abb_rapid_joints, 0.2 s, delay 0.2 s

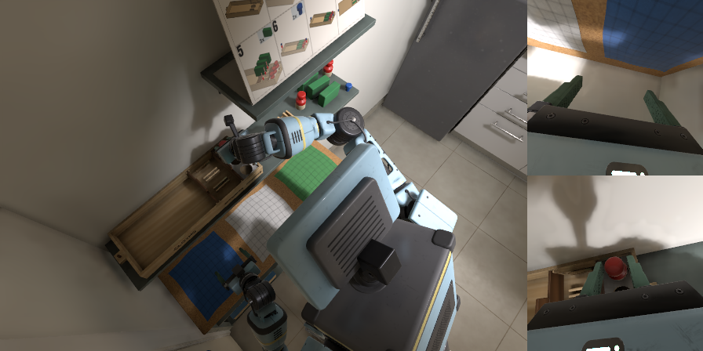R joints 141 23 -88 82 -114 88 70, 678 -139 1145, 69 -16 -71, -22 -98 0, 42. L joints 39 16 -27 135 0 -83 23, 501 140 856, 80 -17 -57, 20 98 -1, 110. Torso joints 368. Base. Camera 253 212 1978, 27 -35 -90, -84 -54 -4
T_ROB_R: MoveAbsJ [141.3,23.1,-88.3,82.1,-114.5,87.8,69.9], vmax, fine, tool0;
T_ROB_R: g_MoveTo 41.8;
T_ROB_L: MoveAbsJ [39.0,16.2,-26.5,135.0,0.3,-83.1,23.0], vmax, fine, tool0;
T_ROB_L: g_MoveTo 110.0;
Set_torso [368.4];
Set_base [0.0,0.0,0.0];

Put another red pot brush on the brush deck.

T_ROB_R: MoveAbsJ [144.0,23.4,-86.5,85.4,-112.3,91.9,71.4], vmax, fine, tool0;
Set_base [-0.1,-0.1,0.0];
